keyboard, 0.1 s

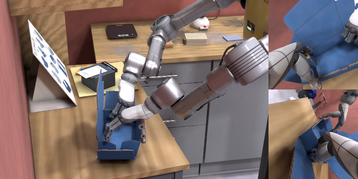R -78 882 1405, -51 86 -7, 14 0 -99, 0, tips 17 42 134, 26 56 135, 6 55 135, -11 54 131. L -37 842 1216, -20 98 -3, 97 20 11, 104, tips 9 12 132, 25 -114 134, 7 -115 134, -11 -115 130. Base. Camera 911, 0 47 88, 100 1 0

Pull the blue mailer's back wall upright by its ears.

L> f2 w1 q1
